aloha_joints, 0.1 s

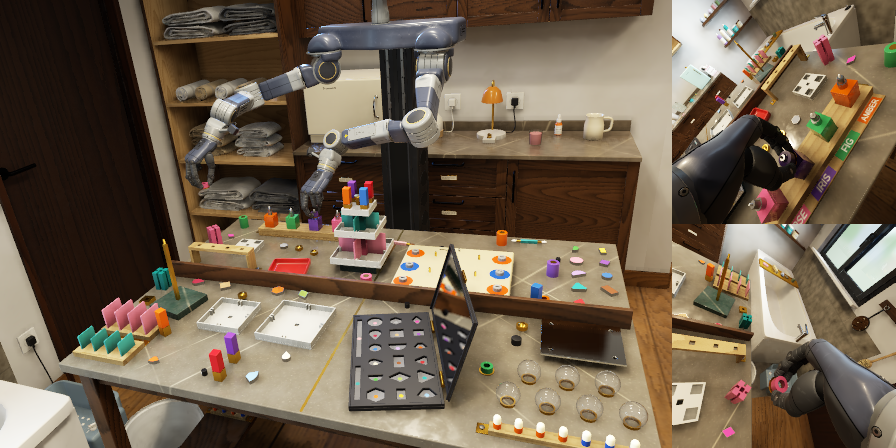R joints 51 76 -84 72 47 -62 47, 646 -355 221, 4 -2 -100, 94 -34 5, 18, tips 15 27 125, 24 59 126, 6 61 126, -10 43 56, -22 42 51. L joints 9 63 -104 87 23 -68 84, 466 -67 89, 3 0 -100, -97 24 -3, 16, tips 16 -32 124, 23 -61 125, 6 -64 125, -10 -41 56, -22 -42 51. Torso joints 715. Base. Camera 1787 873 752, -77 -50 -40, -51 86 -9
[0.152, 1.105, -1.813, 1.527, 0.408, -1.192, 1.458, 0.17, 0.016, -0.032, 0.124, 0.023, -0.061, 0.125, 0.006, -0.064, 0.125, -0.010, -0.041, 0.056, -0.022, -0.042, 0.051, 0.888, 1.329, -1.461, 1.258, 0.822, -1.083, 0.815, 0.19, 0.015, 0.027, 0.125, 0.024, 0.059, 0.126, 0.006, 0.061, 0.126, -0.010, 0.043, 0.056, -0.022, 0.042, 0.051, 0.715, 0.000, 0.000, 0.000]

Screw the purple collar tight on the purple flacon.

[0.270, 1.217, -1.925, 1.540, 0.584, -0.796, 1.057, 0.02, 0.016, -0.047, 0.119, 0.022, -0.054, 0.123, 0.006, -0.057, 0.122, -0.010, -0.043, 0.055, -0.022, -0.042, 0.051, 0.888, 1.328, -1.461, 1.255, 0.823, -1.081, 0.814, 0.02, 0.016, 0.040, 0.121, 0.023, 0.054, 0.124, 0.006, 0.052, 0.122, -0.010, 0.042, 0.056, -0.022, 0.042, 0.051, 0.715, 0.000, 0.000, 0.000]
